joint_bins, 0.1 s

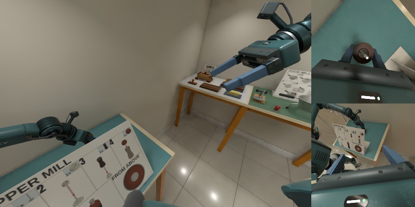R joints 63 69 -15 113 -54 91 -15, 362 -241 475, 22 76 -61, 94 -33 -7, 110. L joints 98 60 -121 104 -106 41 30, 522 281 113, 42 -17 -89, -38 -93 0, 51. Torso joints 495. Base. Camera 116 -15 579, 82 -13 -56, -16 -99 0

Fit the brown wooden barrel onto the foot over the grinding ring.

128 128 128 128 128 128 128 255 128 128 128 128 128 128 128 168 128 128 128 128
